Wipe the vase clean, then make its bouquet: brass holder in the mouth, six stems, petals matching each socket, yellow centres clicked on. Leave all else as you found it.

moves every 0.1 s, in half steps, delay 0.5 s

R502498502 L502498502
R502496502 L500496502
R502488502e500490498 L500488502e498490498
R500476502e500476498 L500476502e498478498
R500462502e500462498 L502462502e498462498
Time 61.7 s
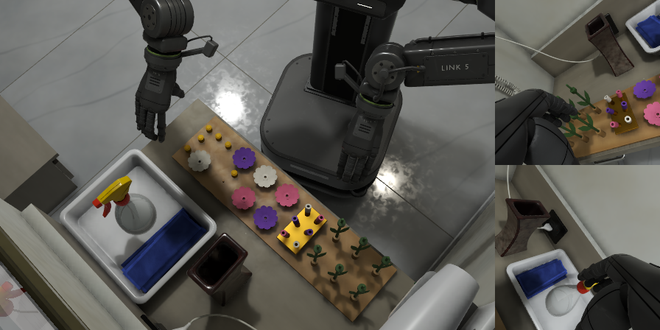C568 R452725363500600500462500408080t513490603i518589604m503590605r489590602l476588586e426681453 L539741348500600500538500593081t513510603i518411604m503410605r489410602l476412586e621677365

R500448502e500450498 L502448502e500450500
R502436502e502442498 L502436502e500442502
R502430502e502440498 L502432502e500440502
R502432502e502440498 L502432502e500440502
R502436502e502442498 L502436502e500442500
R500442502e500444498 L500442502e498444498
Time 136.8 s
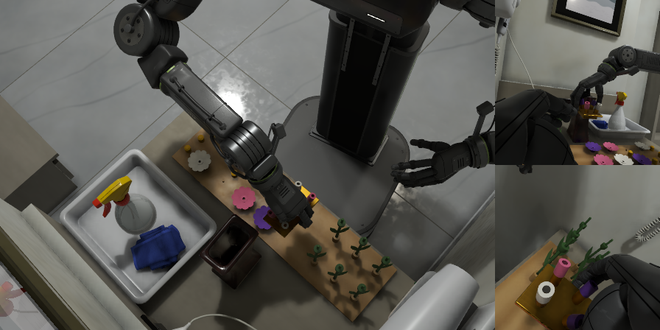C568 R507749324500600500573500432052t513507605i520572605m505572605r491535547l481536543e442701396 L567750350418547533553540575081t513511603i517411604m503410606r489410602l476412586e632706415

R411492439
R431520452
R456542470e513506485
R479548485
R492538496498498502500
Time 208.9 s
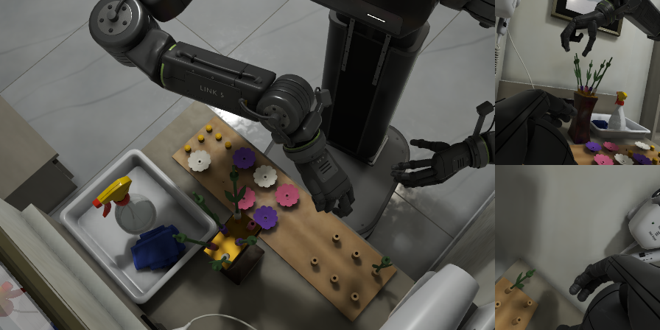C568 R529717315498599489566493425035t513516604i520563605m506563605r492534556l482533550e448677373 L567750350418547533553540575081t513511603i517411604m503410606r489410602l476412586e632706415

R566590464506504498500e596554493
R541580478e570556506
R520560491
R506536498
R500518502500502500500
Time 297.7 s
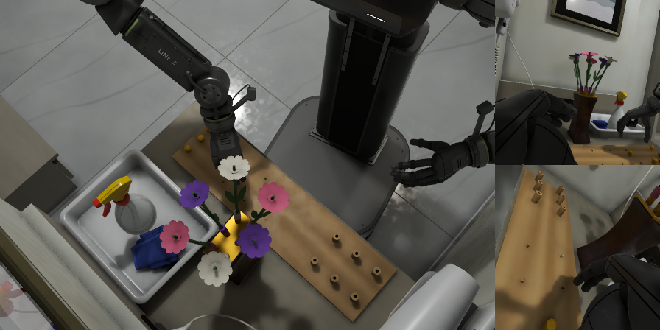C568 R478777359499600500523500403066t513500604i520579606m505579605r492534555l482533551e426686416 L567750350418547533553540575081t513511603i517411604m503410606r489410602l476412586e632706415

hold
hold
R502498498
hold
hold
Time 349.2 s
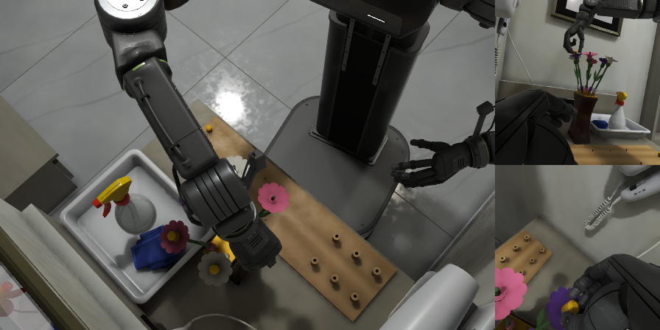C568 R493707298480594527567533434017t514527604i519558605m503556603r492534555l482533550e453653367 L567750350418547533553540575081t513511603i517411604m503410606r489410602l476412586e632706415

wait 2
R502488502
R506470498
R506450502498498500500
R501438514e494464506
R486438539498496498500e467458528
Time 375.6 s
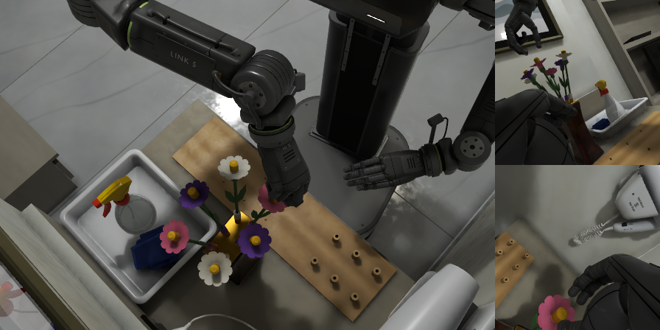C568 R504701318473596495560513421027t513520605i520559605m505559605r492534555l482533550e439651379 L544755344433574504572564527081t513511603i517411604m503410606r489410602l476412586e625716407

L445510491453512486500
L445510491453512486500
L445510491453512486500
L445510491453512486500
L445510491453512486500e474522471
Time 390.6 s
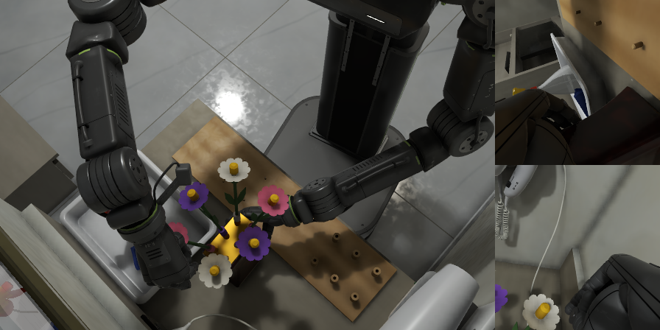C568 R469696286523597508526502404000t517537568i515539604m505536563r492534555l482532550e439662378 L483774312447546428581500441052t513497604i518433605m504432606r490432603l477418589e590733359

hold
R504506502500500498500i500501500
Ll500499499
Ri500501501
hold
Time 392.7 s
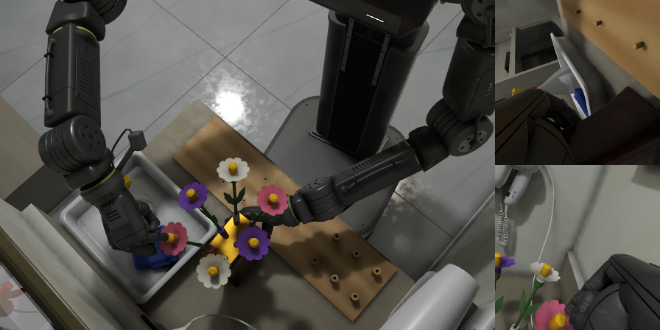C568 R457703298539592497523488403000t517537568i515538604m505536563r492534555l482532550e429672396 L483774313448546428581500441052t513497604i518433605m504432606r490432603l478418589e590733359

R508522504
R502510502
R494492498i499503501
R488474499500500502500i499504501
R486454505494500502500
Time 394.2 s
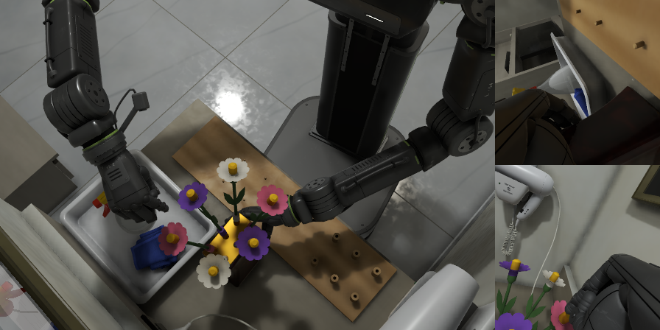C568 R459697310537591481527470408000t517537568i515540605m505536563r492534555l482532550e423673409 L483774312448546428581500441052t513497604i518433605m504432606r490432602l477415588e590733359

R508510502498498500500
hold
hold
hold
R506508500
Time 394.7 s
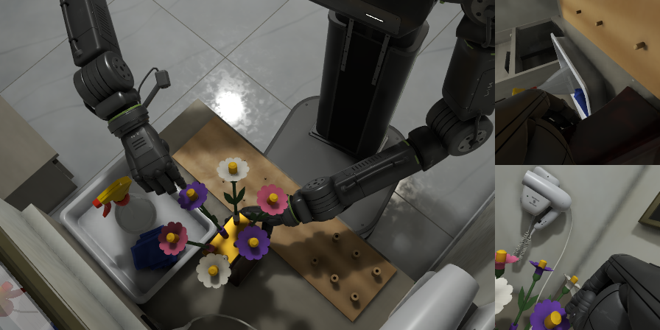C568 R464703320536588468532457416000t517537568i515540605m505536563r492534555l482532550e421677424 L483774313448546428581500441052t513497604i518433605m504432606r490432602l477417588e590733359

R508516498
R510522495
R510524495
R510522495
R510522497
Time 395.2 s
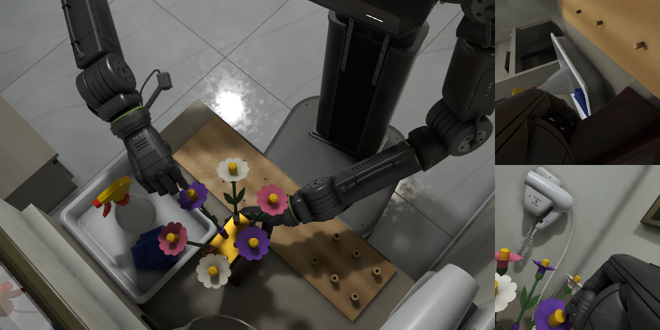C568 R464703320536588468533456416000t517537568i515540605m505536563r492534555l482532550e421677424 L483774313448546428581500441052t513497604i518433605m504432606r490432602l477417588e590733359

R508522498
R506520498i499501500 Lt502461492r500505500l501499500
R500502500
R496482506502500502500i499502501
R497462512498496506500i499502501 Lt502461492l499500500
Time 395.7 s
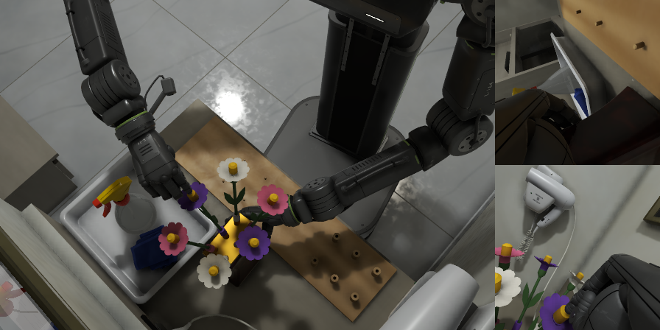C568 R466706319536587468532456416000t517537568i515540604m505536563r492534555l482532550e422679423 L483774313448546428581500441052t513497604i518433605m504432606r490432602l477417588e590733359

R501446522493490510500
R518446533489484517500i500499500
R536456540487480521500
R552468543483476525500
R562480545481472527500e497486512
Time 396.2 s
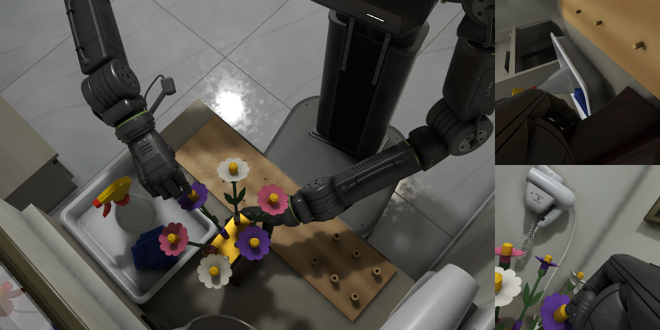C568 R465705319536588468533456416000t517537568i514541605m505536563r492534555l482532550e422678424 L483774312448546428581500441052t513497604i518433605m504432606r490432603l478417588e590733359

R568492544479470527500e498490508
R570502542481470527500
R564514535483472525500
R556524527485476521500
R541532514489482517500
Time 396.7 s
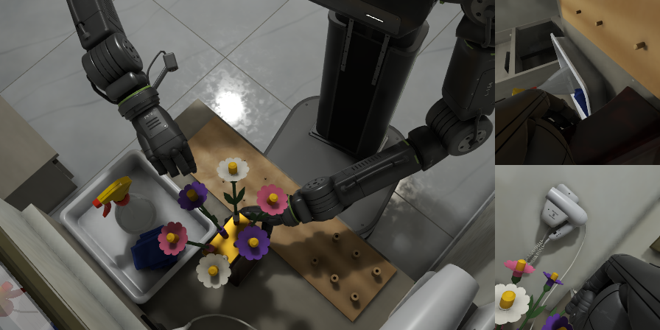C568 R471696326527589464550455426000t517537568i514540605m505536563r492534555l482532550e421674428 L483774313448546428581500441052t513497604i518433605m504432606r490432603l477418589e590733359

R526536503493488510500
R514528497
R508516498498496504500
R504506500
hold
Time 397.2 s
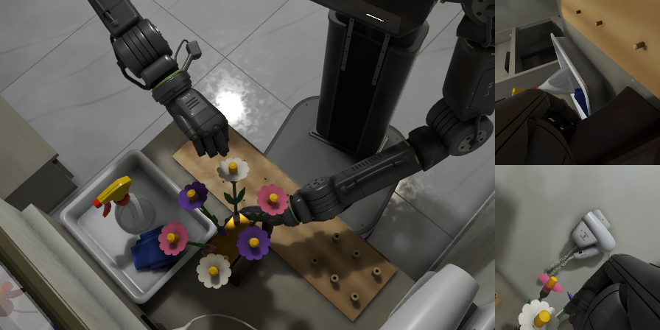C568 R482699333519588458570457442000t517537568i514540605m505536563r492534555l482532550e421675428 L483774313448546428581500441052t513497604i518433605m504432606r490432603l477418589e590733358

R502500502500500500500
hold
R504504500
R504510496
R504518494
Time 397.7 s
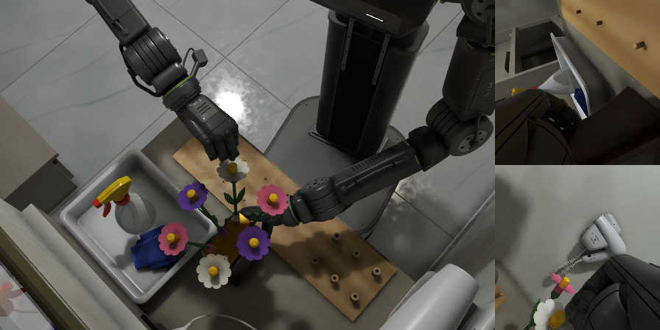C568 R484703332518588457573458446000t517537568i514540605m505536563r492534555l482532550e421677426 L483774313448546428581500441052t513497604i518433605m504432606r490432603l477418589e590733358

R504522492
R504522492
R502522492
R502522492
hold
R502514496
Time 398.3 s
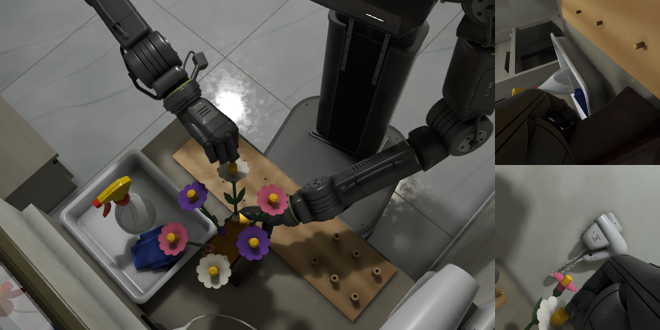C568 R484705331518588457573458445000t517537568i514540605m505536563r492534555l482532550e422678426 L483774313448546428581500441052t513497604i518433605m504432606r490432603l477418589e590733358

R500502500 Lt503461492i499519497r500505499l500498499
R500488506
R503472510i500497499
R505458516 Li500520496l500498499
R507452520i500499500
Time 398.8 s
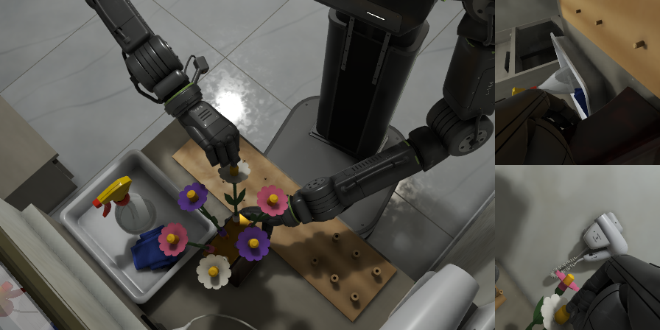C568 R484706331519588456573457446000t517537568i514542605m505536563r492534555l482532550e422679425 L483774312448545428581500441052t513497604i518433605m504432606r490432603l477418589e589732358

R505460518i500501500 Ll499502501
R505476510
hold
Ri500501501
Ri500501500
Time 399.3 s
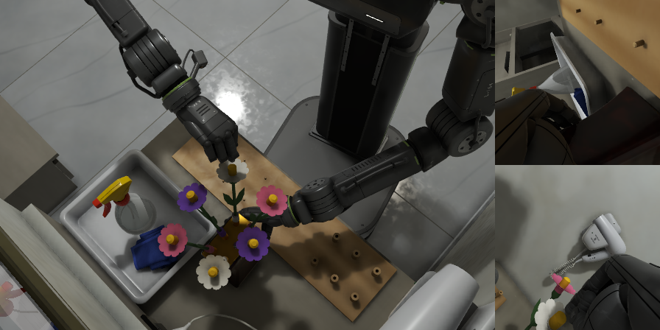C568 R484701332518588457573458445000t517537568i515540604m505536563r492534555l482532550e421676427 L483774312448546428581500441052t513496604i517432606m503432606r490431602l477415587e590733358

hold
Ri500501501
hold
hold
R504500500
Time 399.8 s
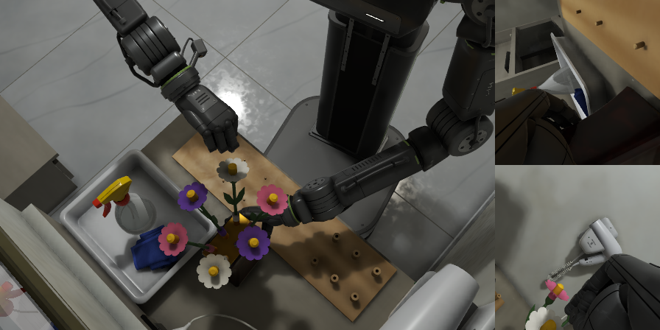C568 R484698334518588457573458445000t517537568i515539604m505536563r492534555l482532550e421675427 L483774313448546428581500441052t513496604i518432606m503432606r490431602l476417589e590733358

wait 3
L502496500
L500496498
L498494494l500498499
L495494488
L493494484
L491496480
L489498479
L489498479
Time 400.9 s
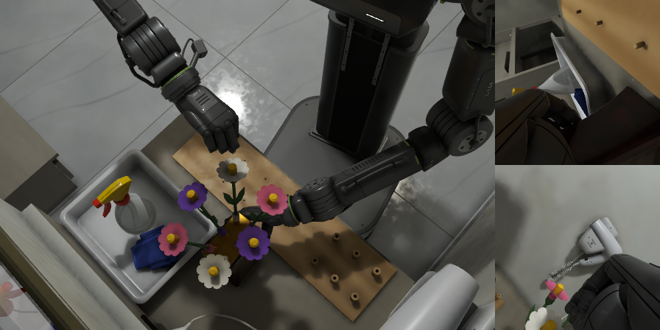C568 R484698333518588457573458445000t517537568i515540605m505536563r492534555l482532550e421675427 L483774312448546428581500441052t513496604i518432606m504432606r490431602l476417589e590733358

L491500484
L495500490
L498502496
hold
hold
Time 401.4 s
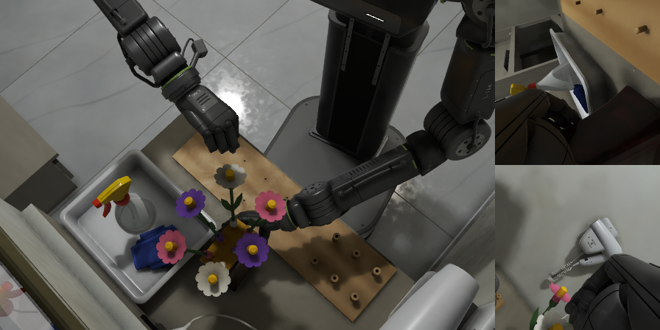C568 R484698333518588457573458445000t517537568i515540605m505536563r492534555l482532550e421675427 L481773309448546428581500441052t515496605i518432606m504432606r490431602l476416588e588732356

hold
hold
hold
R500480502 Lt500480499i500510499m500506499r500503500
R496460504 Lt501500500i501500500m500501500r501500500
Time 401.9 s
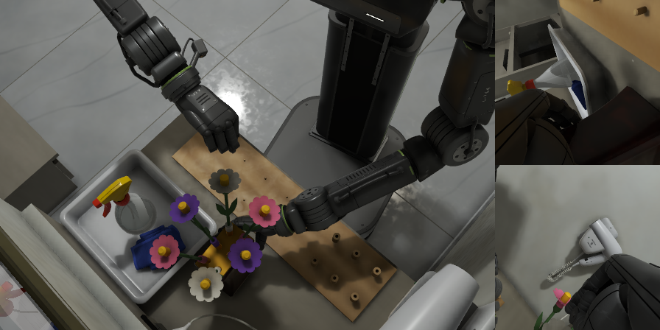C568 R484698334518588457573458445000t517537568i515540605m505536563r492534555l482532550e421675427 L480774307448546428581500441052t513496604i518432606m504432606r490431602l476416588e586731353

R483442511 Lt500501500i500499500m500499500r500499500l500499500
R467434518 Lt500501500i500498500m500498500r500498500l500499499
R451434525 L502498500t500501500i500498500m500498500r500497500
R443440527 L502496504t501502500i500497500m500497500r500497500
R447452527 L511492515t501506500i500491500m500491500r500491500l499495498
R459462522 L522486531t500509500i500486500m500486500r500487500
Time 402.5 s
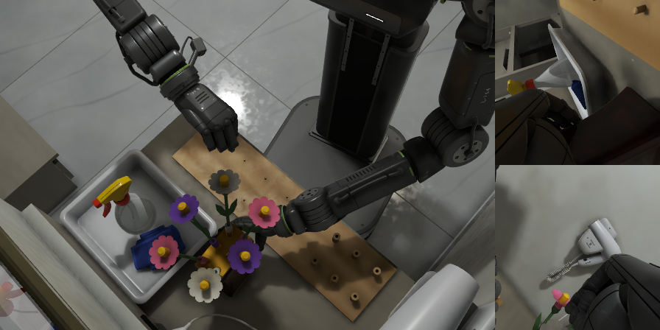C568 R483695334518588457573458445000t517537568i515540605m505536563r492534555l482532550e420673428 L480774307448546428581500441054t513498604i518431606m503431606r490431602l476415588e586731352

R475476513 L532480542t500509499m500486500r500489500
L537476550t500505499i500493499m500491499r500492499
L541476554t500501500i500496499r500495499
L541474554
L541476554
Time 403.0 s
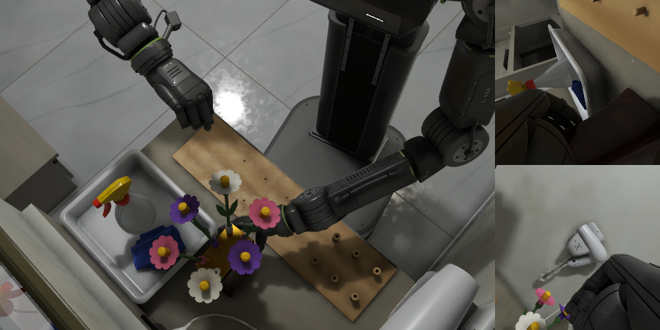C568 R474684338518588457573458445000t517537568i515540605m505536563r492534555l482532550e420669435 L480774308448546428581500441063t513502604i518426606m503426606r490426603l477416588e587731353

L541474554
L541476554e536500566
Re498492500 L539476554e534498566
L537478550e531496558
L530480544
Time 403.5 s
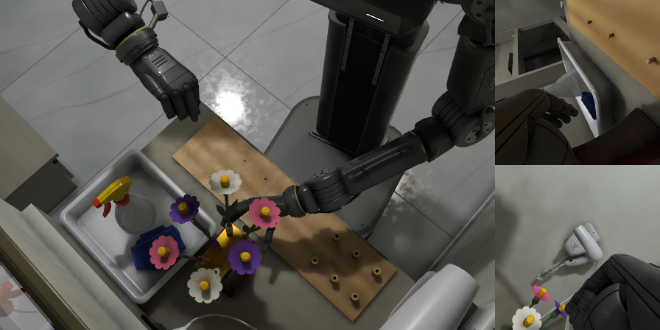C568 R471681340518588457573458445000t517537568i515540605m505536563r492534555l482532550e420667437 L488769318447546428581500441081t513509604i518412605m503412605r490412602l476412585e596734367

L522486529
hold
Ll501501500
Ll501501501
Ll500502501
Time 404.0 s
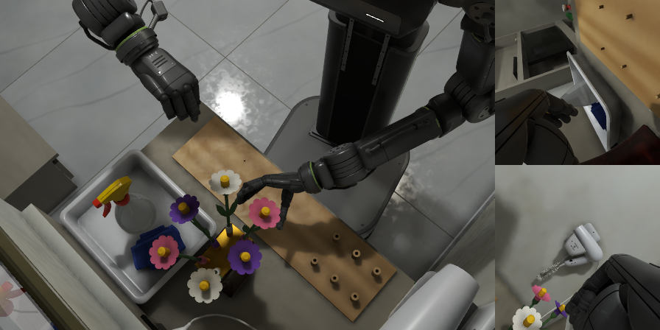C568 R471681340518588457573458445000t517537568i515540605m505536563r492534555l482532550e420667437 L495764329447546428581500441081t513509604i518412605m503412605r490412602l476412585e603733379

Ll500502501
Ll500500501
Ll500500501
L504500500l500499500
hold
hold
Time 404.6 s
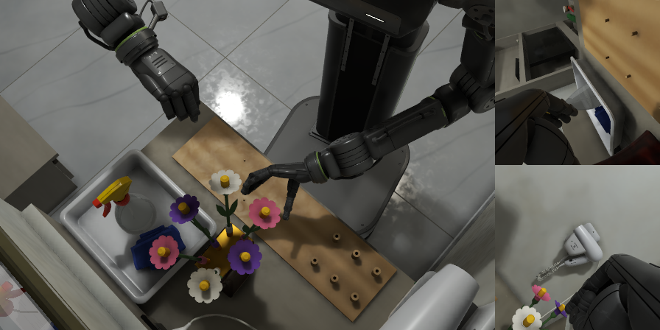C568 R471681339518588457573458445000t517537568i515540605m505536563r492534555l482532550e420666437 L497763331447546428581500441081t513509604i518412605m503412605r490412602l477414587e604733381

hold
hold
Rt500500506i499507502m500500503r500499501 L502498502
Rt499493524i499523504m499501517r499498511l500499504
Rt496473536i501536503m498524537r499506532l500501522
Rt496457528i503540497m499546537r498537545l497521538
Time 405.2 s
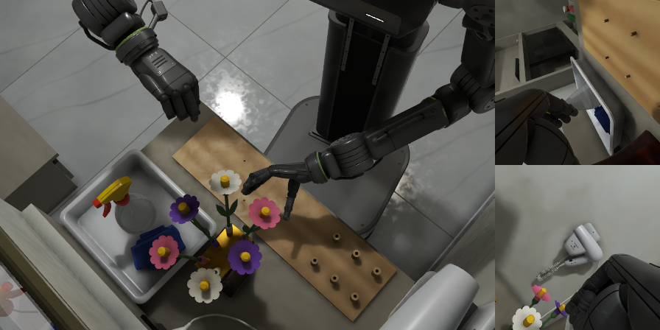C568 R471681340518588457573458445000t517537568i515540605m505536563r492534555l482532550e420666437 L497763331447546428581500441081t513509604i518412605m503412605r490412602l477414587e604733381

Rt497461512i502526496m499544523r499552534l493549532
Rt499476500i502516496m500531506r499544514l494550514
Rt499489498m500515500l498535497
Rr499512498l501513495
Ri501503499l501506497
hold
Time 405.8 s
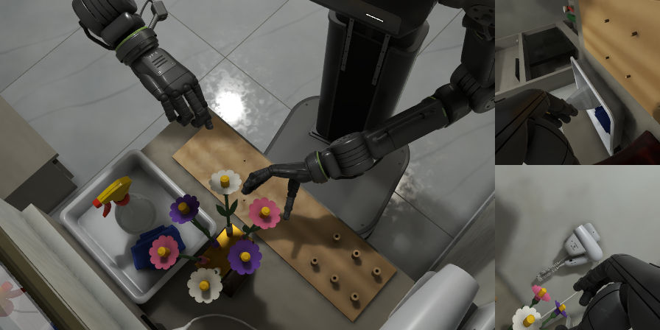C568 R471681340518588457573458445065t513500605i516581606m503575605r490563603l478552590e420666437 L497763331447546428581500441081t513509604i518412605m503412605r490412602l477414587e604733381

hold
hold
hold
hold
hold
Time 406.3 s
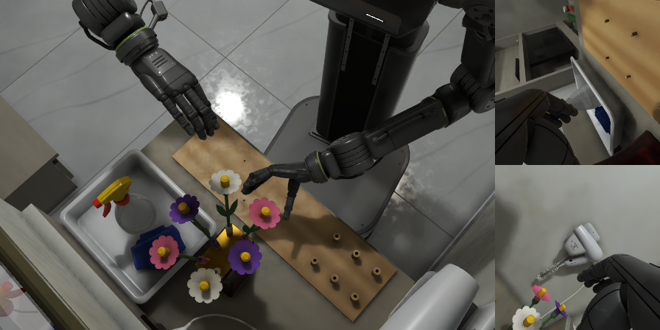C568 R471681340518588457573458445080t512489603i518588605m503589605r489590602l476587586e420666437 L497763331447546428581500441081t513509604i518412605m503412605r490412602l477414587e604733381

hold
hold
hold
hold
hold
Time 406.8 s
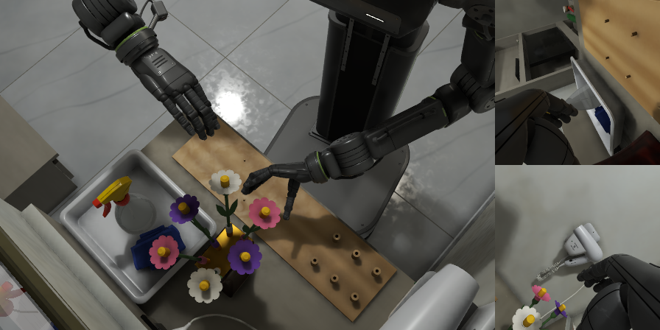C568 R471681340518588457573458445080t512489603i518588605m503589605r489590602l476588586e420666437 L497763331447546428581500441081t513509604i518412605m503412605r490412602l477414587e604733381

hold
hold
hold
hold
hold
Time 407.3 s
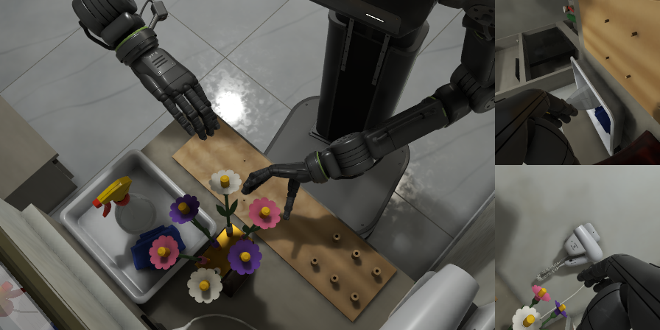C568 R471681340518588457573458445080t512489603i518588605m503589605r489590602l476588586e420666437 L497763331447546428581500441081t513509604i518412605m503412605r490412602l477414587e604733381

done
